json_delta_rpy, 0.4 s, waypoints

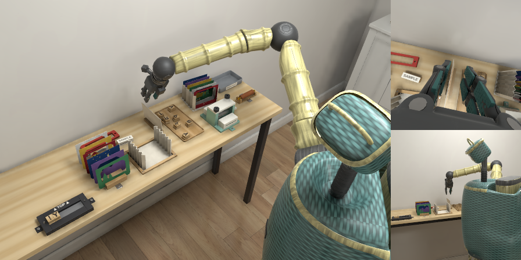R 763 -509 181, 38 -33 -87, -66 -75 0, 33. Base. Camera 327 723 1179, 13 -72 -68, -97 -23 6

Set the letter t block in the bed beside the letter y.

{"arm": {"position": {"x": -18.0, "y": -63.3, "z": -46.8}, "rotation": {"roll": -0.5, "pitch": -0.5, "yaw": 9.4}}}
